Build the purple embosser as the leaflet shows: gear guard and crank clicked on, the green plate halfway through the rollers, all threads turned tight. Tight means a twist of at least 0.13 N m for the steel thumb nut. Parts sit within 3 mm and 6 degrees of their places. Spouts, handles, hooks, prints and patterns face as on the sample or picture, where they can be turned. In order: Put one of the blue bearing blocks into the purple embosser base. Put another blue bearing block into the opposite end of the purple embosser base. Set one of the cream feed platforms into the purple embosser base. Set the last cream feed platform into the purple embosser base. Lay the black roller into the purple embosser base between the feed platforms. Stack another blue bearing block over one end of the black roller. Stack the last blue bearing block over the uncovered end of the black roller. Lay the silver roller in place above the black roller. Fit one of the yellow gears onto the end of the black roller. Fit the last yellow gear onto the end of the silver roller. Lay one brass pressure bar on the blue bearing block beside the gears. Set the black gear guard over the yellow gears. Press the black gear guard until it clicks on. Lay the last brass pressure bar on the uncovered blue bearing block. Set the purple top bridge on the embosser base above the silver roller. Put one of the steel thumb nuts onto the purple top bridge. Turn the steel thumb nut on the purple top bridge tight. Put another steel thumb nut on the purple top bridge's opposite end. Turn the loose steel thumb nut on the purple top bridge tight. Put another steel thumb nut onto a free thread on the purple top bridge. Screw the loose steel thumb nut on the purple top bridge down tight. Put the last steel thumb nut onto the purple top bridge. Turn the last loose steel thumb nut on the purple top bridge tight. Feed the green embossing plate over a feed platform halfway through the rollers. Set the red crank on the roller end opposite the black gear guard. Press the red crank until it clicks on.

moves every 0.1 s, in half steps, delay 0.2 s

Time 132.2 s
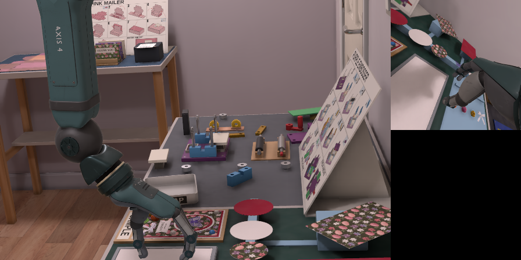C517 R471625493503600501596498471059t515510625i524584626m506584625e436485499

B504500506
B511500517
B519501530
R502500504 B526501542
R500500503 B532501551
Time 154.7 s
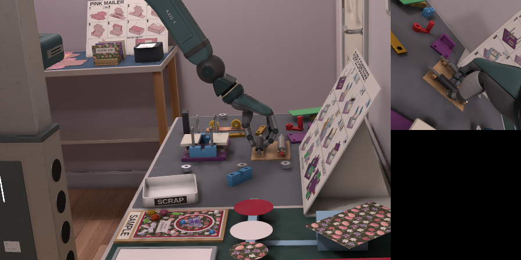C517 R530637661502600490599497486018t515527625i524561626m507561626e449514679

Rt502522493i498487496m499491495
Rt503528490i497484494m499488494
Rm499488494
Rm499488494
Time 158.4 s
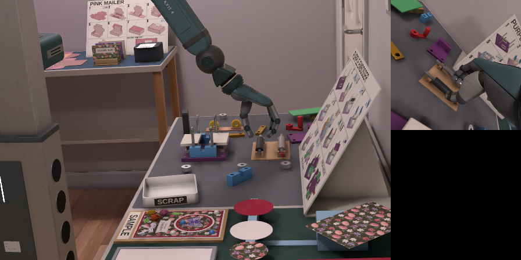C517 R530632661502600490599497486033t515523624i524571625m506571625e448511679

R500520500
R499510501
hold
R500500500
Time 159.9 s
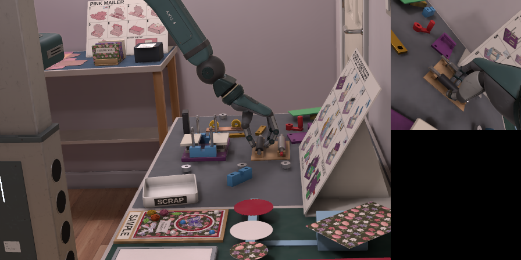C517 R529637661502600490599497486019t515528624i524562626m506563625e449515679

Rt501514496i499494497m500494497
Rt502524492i498490496m499491495
Rt503526491i498488496m499489495
Ri498487496
Ri498487495m500488495
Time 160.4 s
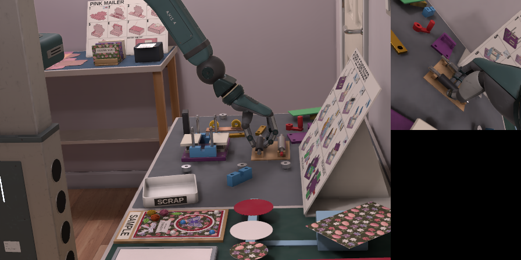C517 R529637661502600490599497486015t515530624i524560625m506561625e449515679

hold
Ri497487495
R500492500
R500478500
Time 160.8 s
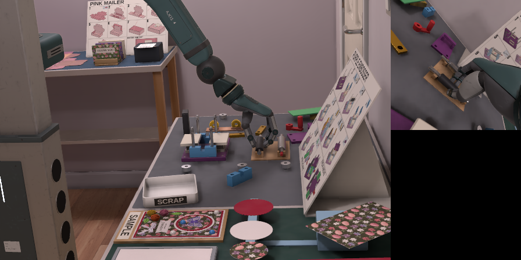C517 R529637661502600490599497486015t516530624i524560625m507560625e449515679

R500454500
R499430501
R500414503
R497412503
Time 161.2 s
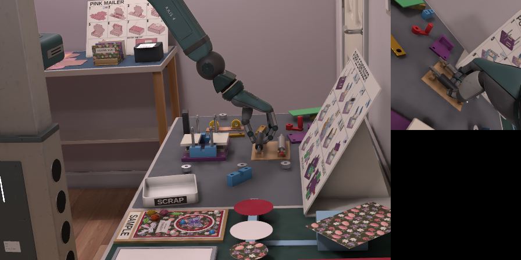C517 R529633661502600490599497486015t516530624i524560625m507560625e448511679

R492424509
R481446520503500500500
R467468535
R449484551506502500500
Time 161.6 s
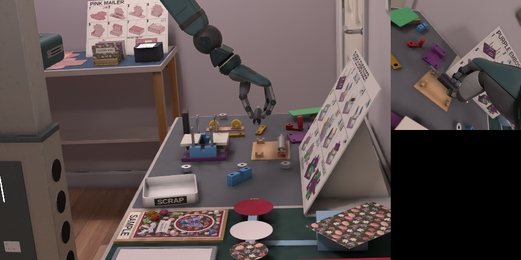C517 R528614662502600491599497487015t516530624i524560625m507560625e441495682

R438494562508502500500
R434498567508502500500
R431500570508500500500
R431500570508500500500
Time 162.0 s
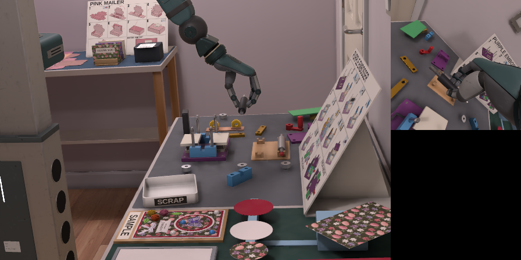C517 R519611672503600495599496486015t516530624i524560625m507560625e438488685

R437500567508500500500
R446498557508500500500
R461500541
R478504526504498501500
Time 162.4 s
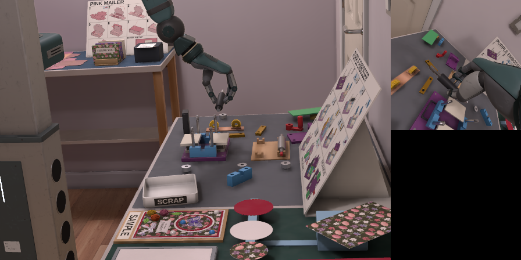C517 R503612688504600502599496485015t516530624i524560625m507560625e434480693

R490506513
R497504506501500501500
hold
hold
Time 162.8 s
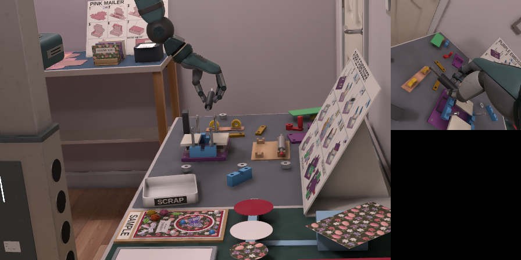C517 R499613693504600504599497486015t516530624i524560625m507560625e434480694

hold
B496500500
B484500500
B468500500
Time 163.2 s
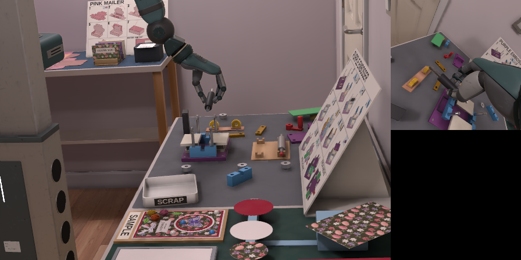C517 R499613693503600504599497485015t516530624i524560625m507560625e433480694

B456500500
R497496494 B452500500
B456500500
B467500500
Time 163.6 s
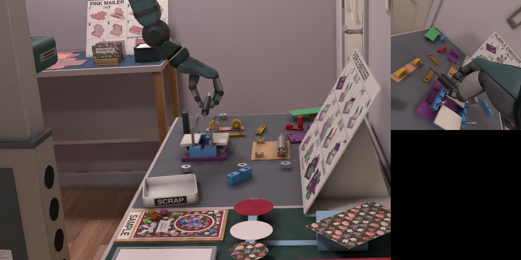C517 R496613678503600504599497485015t516530624i524560625m507560625e431480682

B484500500
hold
hold
hold
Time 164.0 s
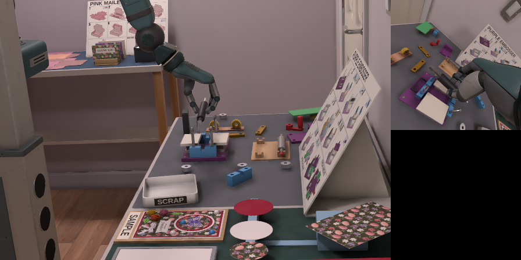C517 R493612667503600504599497485015t516530624i524560625m507560625e428480669

hold
hold
hold
hold
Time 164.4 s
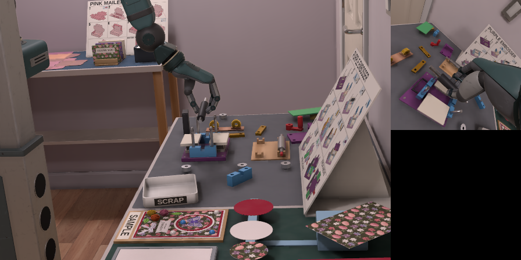C517 R493612667503600504599497485015t516530624i524560625m507560625e428480669

hold
R500512500
R500528500
R500544500500502500500
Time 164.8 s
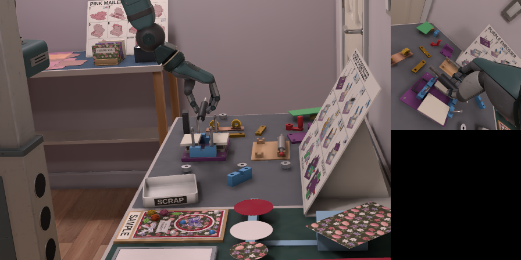C517 R493613667503600504599497485015t516530624i524560625m507560625e428480669

R501554499503502500500
R500548500
R499532499501502499500
R499514499
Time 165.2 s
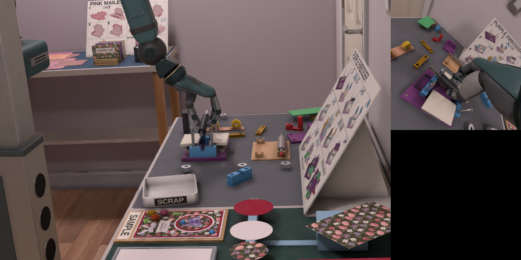C517 R493623667503600505599498484015t516530624i524560625m507560625e433487668

hold
hold
hold
hold
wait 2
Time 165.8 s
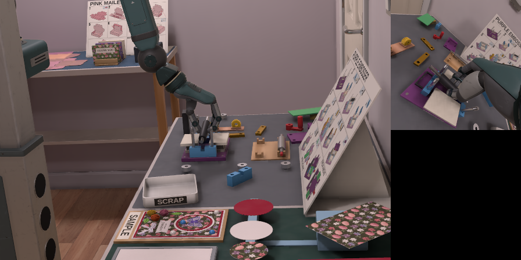C517 R493626667504600505599497484015t516530624i524560625m507560625e436491668

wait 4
R500504500
R501510501
R501510501
R501508499
R501506499500502500500t503525491i498488496
R500504500
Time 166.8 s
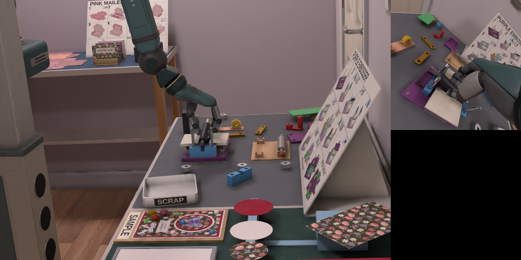C517 R493628667504600505599497484015t516530624i524560625m507560625e437493668

R499502501500500500500
hold
hold
hold
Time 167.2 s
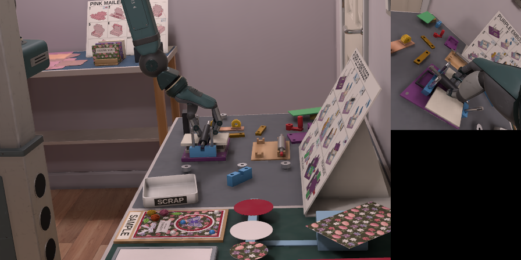C517 R494629667504600506599497483014t516531624i524560626m507560625e437493668

hold
Rt501513496i499494498m499494497
Rt500499500i500499500m500499500
Rt500498500i500502500m500502500
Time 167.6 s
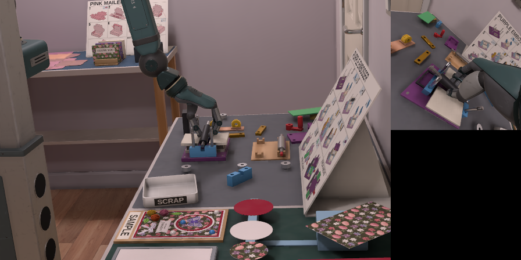C517 R493629667504600506599497483014t516531624i524560626m507560625e437493668

Rt500496500i500504500m500504500
Rt500495500i500505500m500505500
Ri500504500
Rm500504500
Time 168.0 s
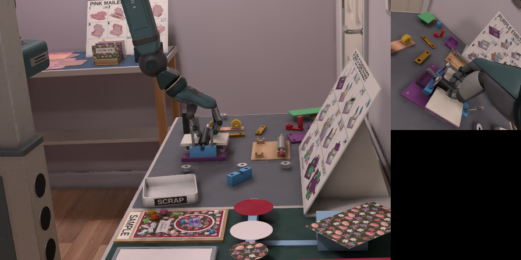C517 R493629667504600506599497483020t516528624i524564626m507563625e437493668

Rt500497500
R500496500t500497500
R500482500
R500464500t500501501i500502500
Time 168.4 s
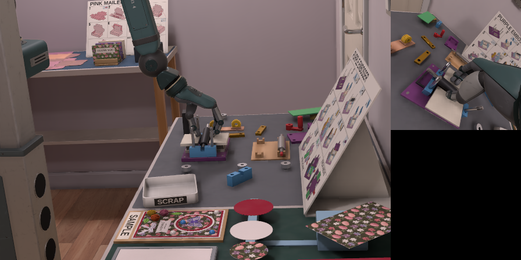C517 R493629667504600506599497483026t516525624i524566626m507567625e437493668

R500446500i500501500
R500446500t500503500
R500458500
R500476500
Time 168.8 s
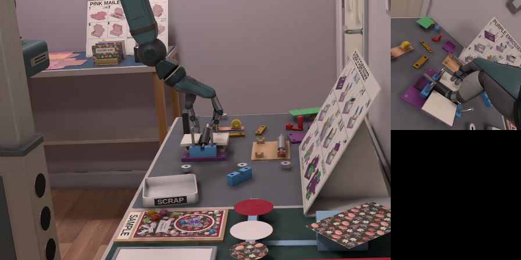C517 R493620667504600506599497483027t516525625i524567626m507567625e434487668

hold
hold
hold
Rt500499500i500502500
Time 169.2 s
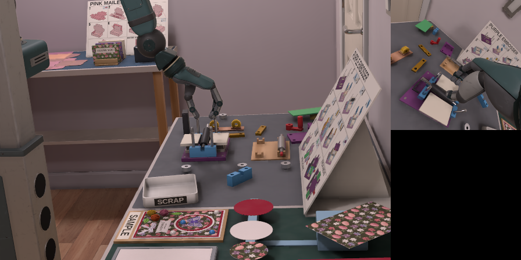C517 R493616667504600506599497483025t516527624i524567626m507567625e430483668

Rt499491502i499511502m499493496
Rt499477502i497525501m498481478
Rt500470501i495532499m499479462
Rt501470497i493527496m500487459
Rm501495471
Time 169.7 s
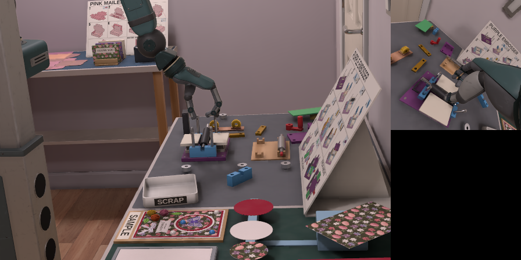C517 R493616667504600506599497483040t515513626i522584628m505553612e430483668

Rt500490497m501498489
Ri498504499m500498494
hold
hold
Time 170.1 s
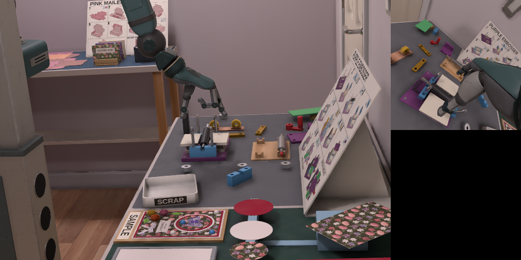C517 R493616667504600506599497483068t515489623i516601625m506544577e430483668

hold
R499488499t500506501i500495501
R497478494t500518502i500482502
R495478482497500500500
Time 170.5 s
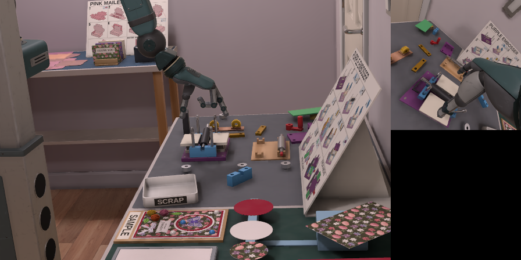C517 R493616667504600506599497483071t515488623i515605624m506543574e430483668

R491484466493498499500t500514500i500487500
R486494445489498500500t500511500i500489500
R481498427486498500500t500513500i500489500
R478500416483498500500t500514500i500488500
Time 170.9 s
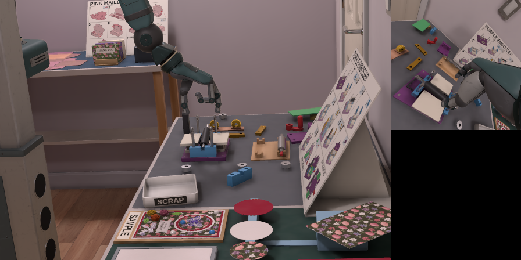C517 R492612662504600502599496484044t515506624i515587625m506543574e428479667

R478500413483498500500t500511500i500488500
R480500423484498502500t500509500i500488500
R483500437487498502500t500509500i500492500
R489504459492500500500t500508500i500494500
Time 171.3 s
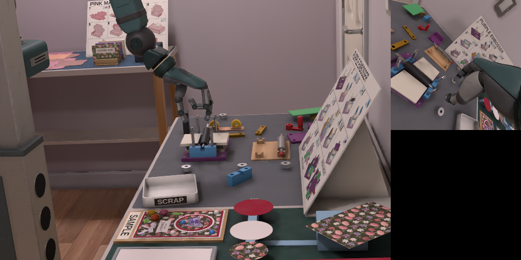C517 R487612644504599490599495486022t515520625i515573626m506543574e426479659

R494508478t500503499i500494499
R498506490497500500500t501514496i502482495m501501498
Rt500504499i500495499m500501500
Rt501511497i502491497m500500498
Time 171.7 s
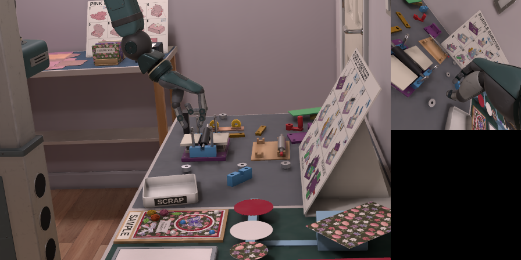C517 R485613637503599485599495487010t515528624i515564625m506543574e425479655

Rt500495502i499509503m500500502
Ri499508502 B501500500
Rt499493502 B508500500
B520500500
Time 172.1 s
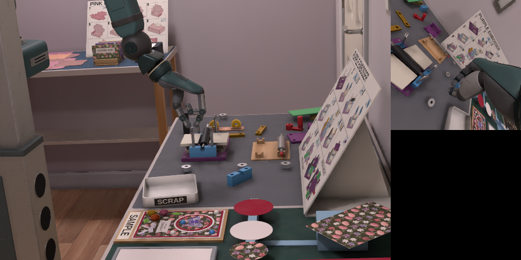C517 R485613637503599485599495487004t516533624i516561625m506544574e425480654

B535500500
B547500500
B556500500
B560500499
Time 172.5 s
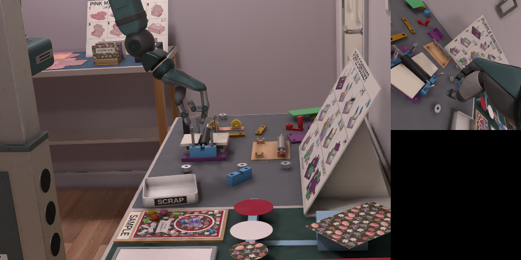C517 R488613647503599485599495487009t515530624i516564625m506544575e427480662

B560500499
B555500499
B547500500
B536500500
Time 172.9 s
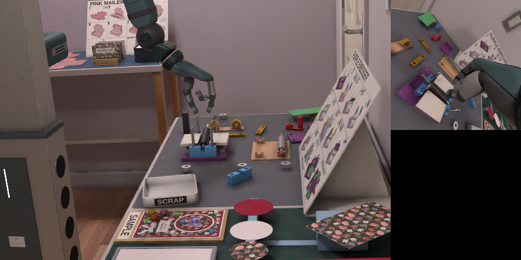C517 R493613672503599485599495487009t515529624i516564625m506544575e432480687

B523500500
hold
hold
R498502496 B500500500
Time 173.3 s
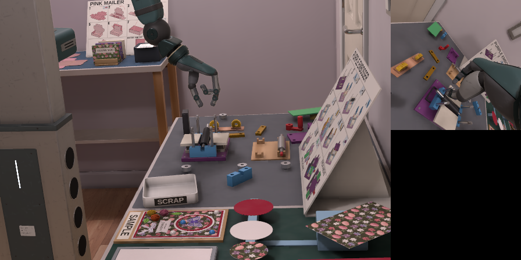C517 R496613686503599484599495487009t515529624i516564625m506544575e435480703

R500510500
R502518504
R500532500
R498540496
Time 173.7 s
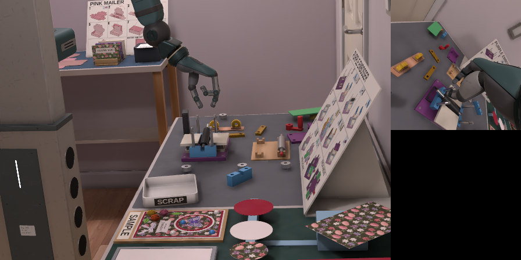C517 R496615685503599484599495487009t515529624i516564625m506544575e436480703

R499534499
R500522500
R500510500
hold
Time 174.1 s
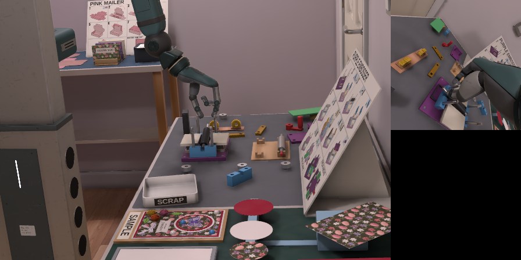C517 R496622685503599484599495487009t515529624i516564625m506544575e440486701

R500500500
hold
hold
hold
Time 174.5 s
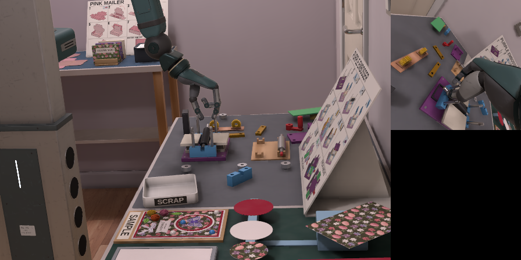C517 R496623685503599484599495487009t515529624i516564625m506544575e441487701

hold
R500514503500498500500
R500528506
R502530504
R500526503
R499516501
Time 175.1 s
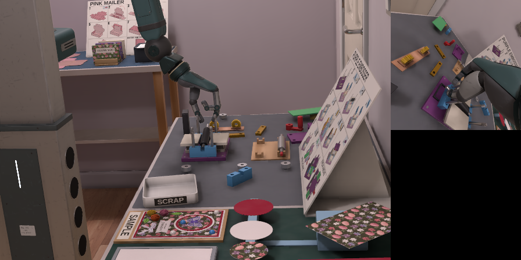C517 R496626686503599484599495487009t515529624i516564625m506544575e443491701

hold
hold
hold
Rt500505500i500495500
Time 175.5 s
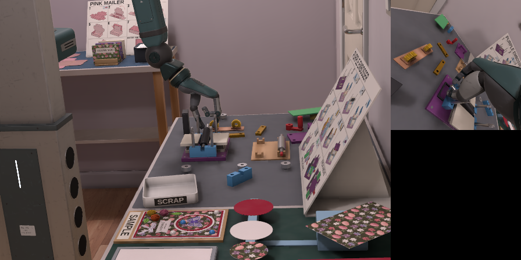C517 R496629686503599484599495487009t515529624i516564625m506544575e444493701

hold
Ri500495500
Rt500504500i501495500
Rt500504500i501495500
Rt500504500i501495500
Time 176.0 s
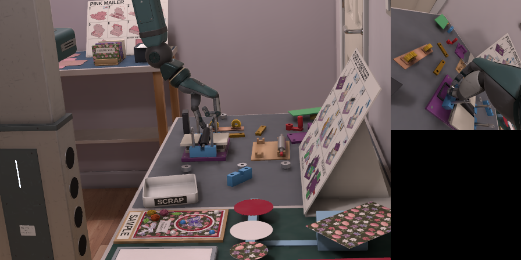C517 R496629686503599484599495487002t515534624i516559626m506544575e444493701

Rt500501499i500498499
Rt500505498i500494498m500500498
Rt501508497i501492496m500500497
hold
Ri501493498m500500497
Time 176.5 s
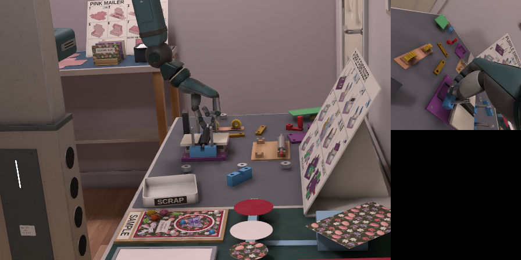C517 R496629686503599484599495487000t515536624i516556626m506544574e444493701

Ri501493498m500500497
Rm500500497
Rm500500497
hold
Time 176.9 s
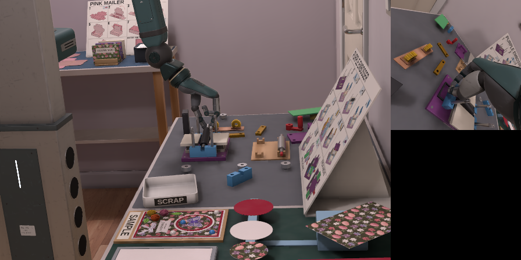C517 R496629686503599484599495487000t515536624i516556625m506544571e444493701

R500498497m500500497
R500498492497500500500
R498500487m500500497
R498504487
R500510494m500500497
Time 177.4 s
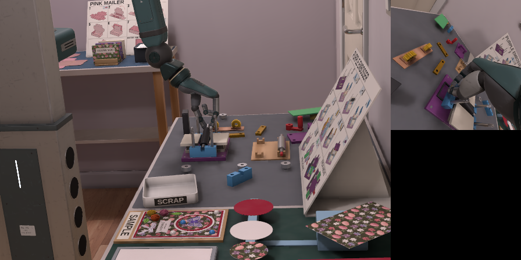C517 R496629685503599484599495487000t515536624i516556625m506544567e444493700

R500516500
R500518503
R500516503
R500512503
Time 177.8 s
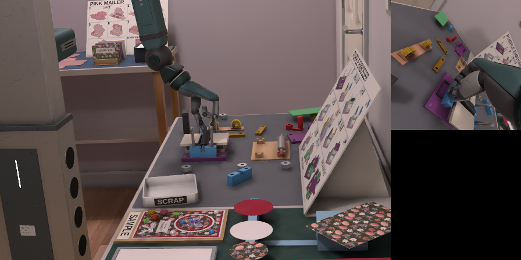C517 R495631684503599483599495487000t515536624i516556625m507544564e445495699

hold
hold
hold
hold
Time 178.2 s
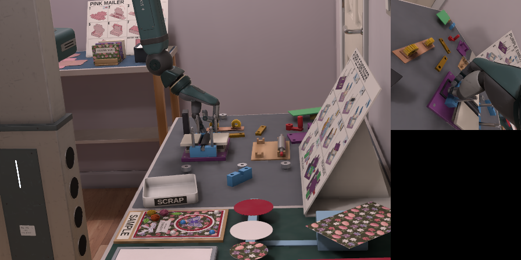C517 R496634684503599483599495487000t515536624i516556625m507544563e446497699

Rt500506498i501494498m500501500
Rt500502500i500498500m500501500
Rt500499500i500501500m500499500
Rt500497500i500503500m500499500
Rt500495500i499505500
Rt500493500i499508500m500501504
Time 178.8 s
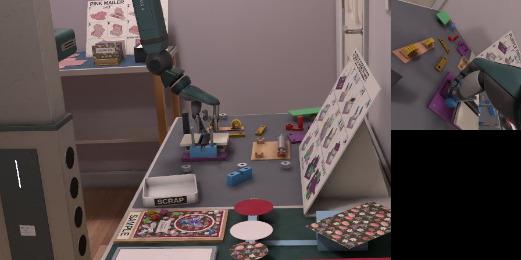C517 R496634684503599483599495487001t515535624i516557626m507544563e446497699

Rt500496500i499506500m500499504
Rm500499508
R500498500i500501500
R501484501m500500505
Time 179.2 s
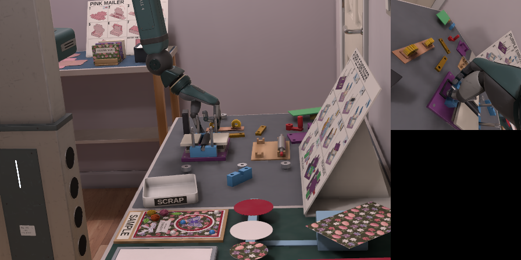C517 R496634684503599483599495487010t515529624i515564626m507544567e446497699

R500468503
R499442504m499500502
R500422506501500501500m499501502
R500422503
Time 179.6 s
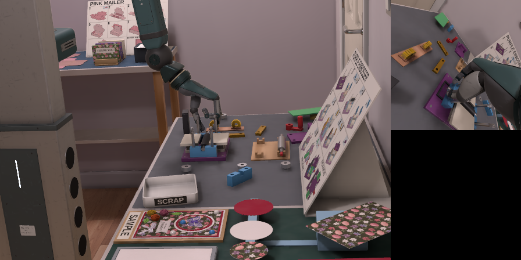C517 R496627684503599483599494488010t515529624i515565626m507543573e443491700

R500434500t500494500i500506500
R506458497503504500500t500482500i500518500
R511480494507508501500t500471500i500529500
R521492490513514504500t500475500i500525500
